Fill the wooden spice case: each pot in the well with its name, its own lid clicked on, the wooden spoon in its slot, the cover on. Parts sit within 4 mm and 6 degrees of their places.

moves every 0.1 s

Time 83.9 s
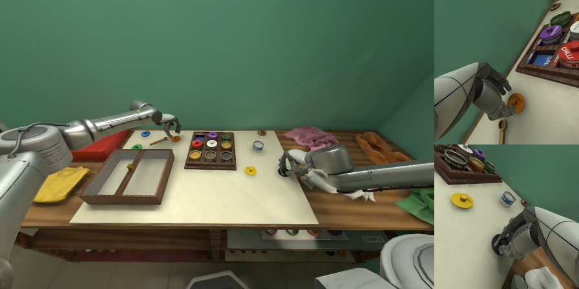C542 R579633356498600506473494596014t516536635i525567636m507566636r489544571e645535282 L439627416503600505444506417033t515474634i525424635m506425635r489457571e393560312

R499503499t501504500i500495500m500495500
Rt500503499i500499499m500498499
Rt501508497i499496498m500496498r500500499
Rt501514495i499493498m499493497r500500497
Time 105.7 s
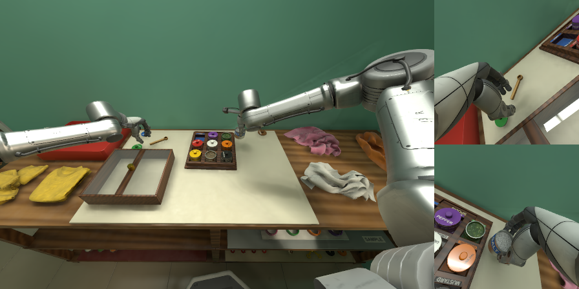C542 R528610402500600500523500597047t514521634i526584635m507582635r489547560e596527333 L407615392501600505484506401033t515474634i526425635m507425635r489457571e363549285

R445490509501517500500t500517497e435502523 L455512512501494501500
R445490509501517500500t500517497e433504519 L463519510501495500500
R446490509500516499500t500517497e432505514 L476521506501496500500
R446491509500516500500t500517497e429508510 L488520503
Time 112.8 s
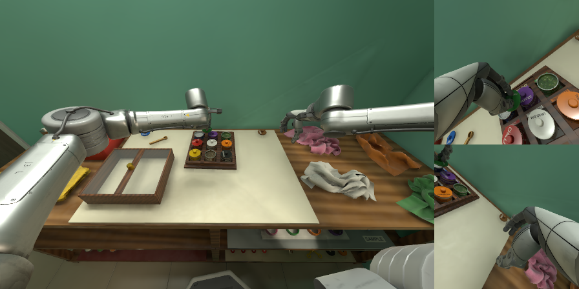C542 R578598376500600500485500599060t512513634i525589636m507588635r489544571e639521286 L490608407500600505493505400005t517461633i525439635m506438635r489453560e418553323

L553495503t499486495e552500509
L546505502t499486495e548506506
L537511503t499486495e540509502
L524515502t499486495
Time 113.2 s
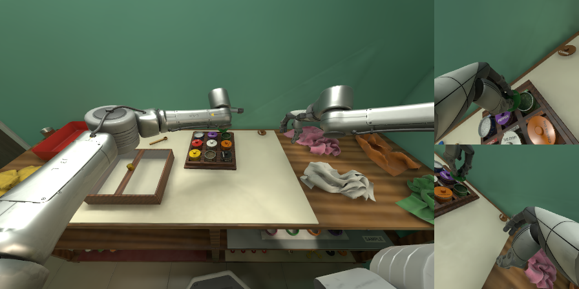C542 R578598376500600500485500599060t512513634i525589636m507588635r489544571e639521287 L510610409500600505493505400005t517461633i525439635m506438635r489453560e437555326

L511515500t499486495
L503511499t499486495
Lt499486495
Lt499486495
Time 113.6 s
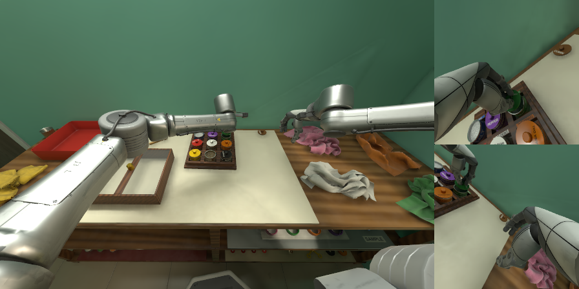C542 R578598376500600500485500599060t512513634i525589636m507588635r489544571e639520287 L514615410500600506493506400005t517461633i525439635m506438635r489453560e441558326

Lt498486495
Lt498486495
R499499499 Lt498486495
R498499499 L498499498t498486495
R497499499 L497499498t498486495
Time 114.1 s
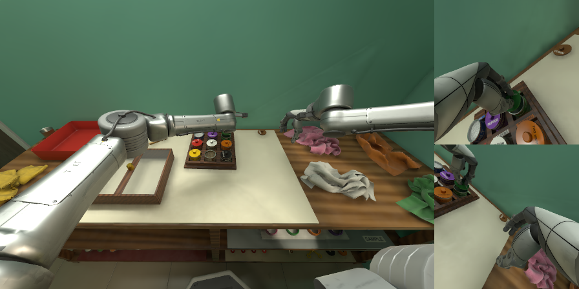C542 R578598377500600500485500599060t512513634i525589636m507588635r489544571e639521287 L513615410500600506493506400005t517461633i525439635m506438635r489453560e440558326

R497499499 Lt498486495
L498498499t498486495
Lt498486495
R499498498 Lt498486495
L499499498t498486495
L499502498500500499500t498486495
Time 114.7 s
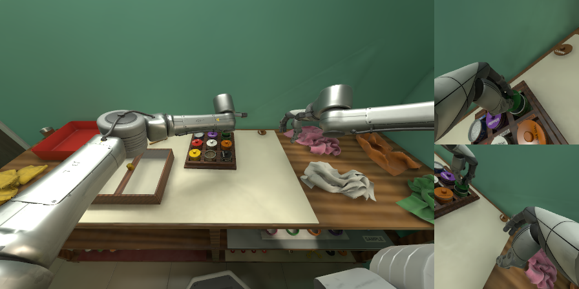C542 R577598376500600500485500599060t512513634i525589636m507588635r489544571e639520287 L513615410500600506493506400005t517461633i525439635m506438635r489453560e440558326

R499499499 L499506499t497486495
L499508499t497486495
L499508498t497486495
L499507498t497486495
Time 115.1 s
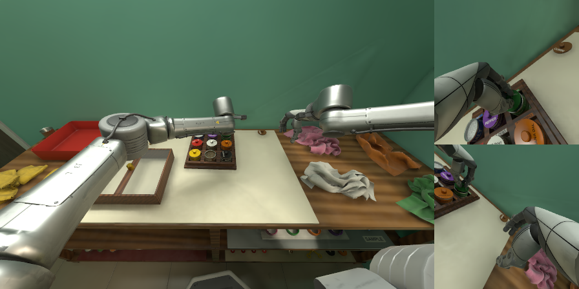C542 R577598376500600500485500599060t512513634i525589636m507588635r489544571e639521287 L513618410501600506493506400005t517461633i525439635m506438635r489453560e440560325

L499506499t497486495
L499507499t497486495
L499508499t497486495
L499512499t497486495
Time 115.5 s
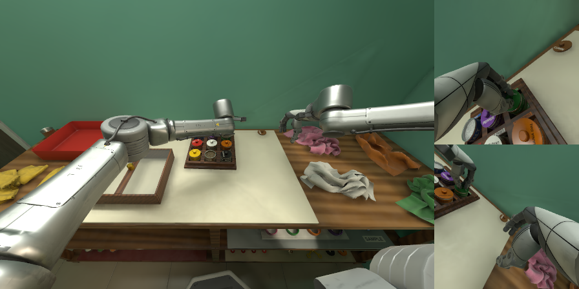C542 R577598377500600500485499599060t512513634i525589636m507588635r489544571e639521288 L513620410501600506493506400005t517460633i525439635m506439635r489453560e440562326

L499515499t497486495
Lt501486495
Lt501486496i499508497
Lt501486496
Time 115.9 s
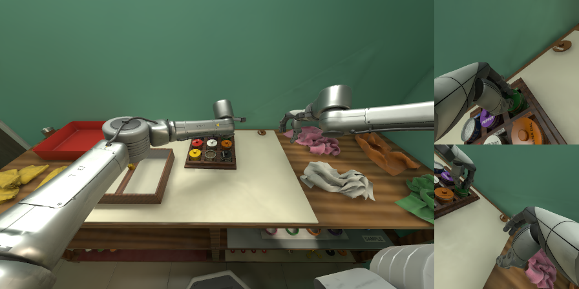C542 R578598377500600500485499599060t512513634i525589636m507588635r489544571e639521289 L513620411501600506493506400005t517460633i526439635m506438635r489453560e441563326

L499514499t501486496
R499500501t500501500 Lt501486496
R498503508500497500500t501504500i500496500m500496501 Lt501486496
R497508518500493500500t501508500i500492500m500492501 Lt501487496
R496513530500489500500t502510500i500490500m500490500 Lt501487496
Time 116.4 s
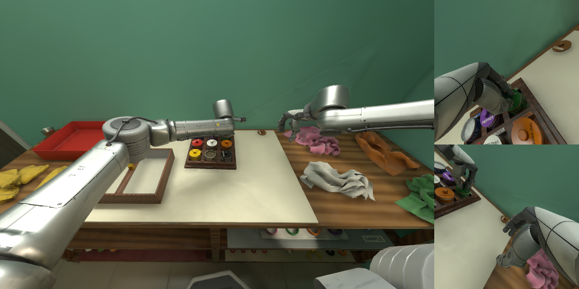C542 R577599381500600500480500598052t513516634i525585636m507584636r489544571e638521292 L513620411501600506493506400004t517460633i526440635m506438635r489453560e441563327

R495517538501486500500t502509500i500495500m500495500 Lt501487495
R494518541502483500500t501503500i500495500m500495500 Lt501487495
R495518540502482500500t500503500i500496500m500497500e477500534 Lt501487496
R495517538501482501500t500502499i500496499m500497499 Lt501487496
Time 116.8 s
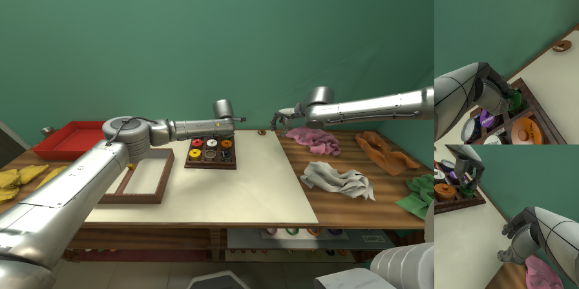C542 R575607397499600501458499591037t514524634i525577636m507577636r489544571e630522305 L513620411501600506493506400004t517460633i526440635m506438635r489453560e441563326

R496515538502483501500t500499500i500499500m500499500 Lt501486496
R496515539502483500500t500501500 L499514499500500500500t501486496
R496516539502483500500 Lt501487496
R494518539502482500500 Lt501487496
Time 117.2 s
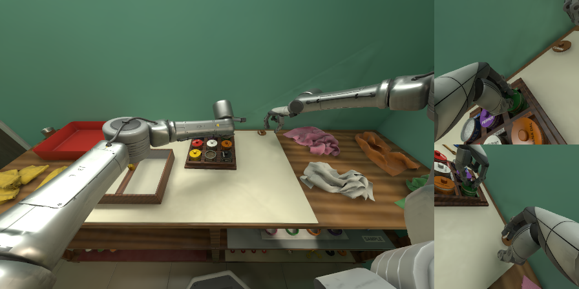C542 R574613411498600502439497580035t514525634i525576636m507576636r489544571e620529319 L513621411501600506492506400004t517460633i526440635m506438635r489453560e441563326

R494519539502482501500 Lt501487496
R494519537501484501500 Lt501487496
R496518533501487500500 Lt501487496
R497516525501490500500 Lt501487496
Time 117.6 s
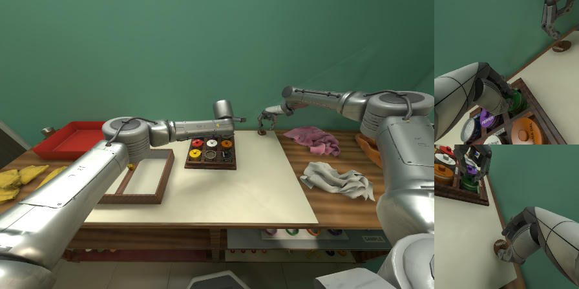C542 R571622428495600503421495561034t515526634i525576636m507576636r489544571e607549331 L513621411501600506492506400004t517460633i526440635m506438635r489453560e441563326

R498513517501494500500 Lt501487496
R500508509 Lt501486496
R500503503 Lt501487496
Lt501487496
